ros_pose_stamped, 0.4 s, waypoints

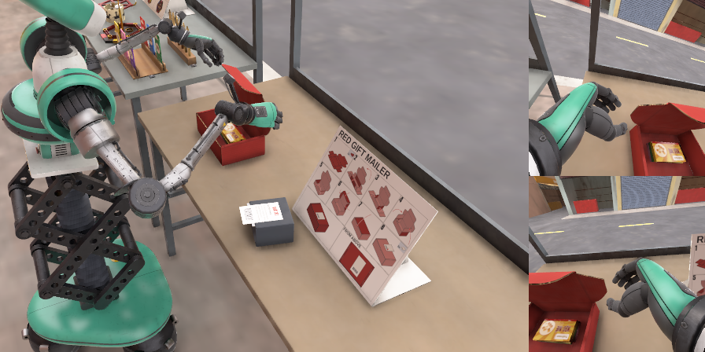R 581 -215 214, 27 63 -73, 95 -27 13, 32, tips 15 23 124, 21 71 125, 4 71 125, -12 71 121, -28 73 109. L 593 231 207, 18 -76 -63, -96 -27 6, 34, tips 15 -22 124, 21 -71 125, 4 -72 125, -12 -72 121, -28 -74 109. Base. Camera -48 -1544 1111, 34 72 -61, 90 -43 0
right_pose: {position: {x: 0.5811, y: -0.2153, z: 0.2139}, orientation: {x: -0.727, y: -0.578, z: -0.327, w: 0.174}}
right_gripper: {position: 0.0324}
right_thumb: {thumb_x: 0.0151, thumb_y: 0.0232, thumb_z: 0.1240}
right_index: {index_x: 0.0208, index_y: 0.0705, index_z: 0.1252}
right_middle: {middle_x: 0.0043, middle_y: 0.0707, middle_z: 0.1250}
right_ring: {ring_x: -0.0123, ring_y: 0.0711, ring_z: 0.1214}
right_little: {little_x: -0.0276, little_y: 0.0729, little_z: 0.1092}
left_pose: {position: {x: 0.5931, y: 0.2312, z: 0.2066}, orientation: {x: 0.727, y: -0.535, z: 0.327, w: 0.279}}
left_gripper: {position: 0.0342}
left_thumb: {thumb_x: 0.0150, thumb_y: -0.0223, thumb_z: 0.1243}
left_index: {index_x: 0.0211, index_y: -0.0714, index_z: 0.1254}
left_middle: {middle_x: 0.0042, middle_y: -0.0716, middle_z: 0.1252}
left_ring: {ring_x: -0.0124, ring_y: -0.0716, ring_z: 0.1214}
left_little: {little_x: -0.0278, little_y: -0.0743, little_z: 0.1092}
base: {forward: 0.0000, left: 0.0000, turn_left: 0.000}

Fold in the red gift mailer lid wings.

right_pose: {position: {x: 0.6300, y: -0.2134, z: 0.2011}, orientation: {x: -0.729, y: -0.535, z: -0.330, w: 0.273}}
right_gripper: {position: 0.0289}
right_thumb: {thumb_x: 0.0151, thumb_y: 0.0268, thumb_z: 0.1240}
right_index: {index_x: 0.0209, index_y: 0.0694, index_z: 0.1252}
right_middle: {middle_x: 0.0043, middle_y: 0.0692, middle_z: 0.1250}
right_ring: {ring_x: -0.0123, ring_y: 0.0696, ring_z: 0.1214}
right_little: {little_x: -0.0276, little_y: 0.0718, little_z: 0.1092}
left_pose: {position: {x: 0.6315, y: 0.2082, z: 0.1992}, orientation: {x: 0.727, y: -0.535, z: 0.327, w: 0.279}}
left_gripper: {position: 0.0290}
left_thumb: {thumb_x: 0.0150, thumb_y: -0.0254, thumb_z: 0.1243}
left_index: {index_x: 0.0211, index_y: -0.0694, index_z: 0.1254}
left_middle: {middle_x: 0.0042, middle_y: -0.0701, middle_z: 0.1252}
left_ring: {ring_x: -0.0124, ring_y: -0.0696, ring_z: 0.1214}
left_little: {little_x: -0.0278, little_y: -0.0723, little_z: 0.1092}
base: {forward: 0.0000, left: 0.0001, turn_left: 0.000}
